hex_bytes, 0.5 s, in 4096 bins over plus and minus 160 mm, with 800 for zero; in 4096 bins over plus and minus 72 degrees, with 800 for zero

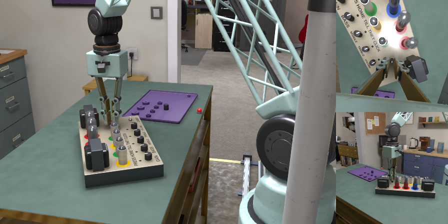R -206 504 1229, 0 100 0, -97 0 26, 15. Base. Camera 595, 0 37 93, 100 1 0

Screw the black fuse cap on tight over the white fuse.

7EE7FF74E800800800EA2800800800
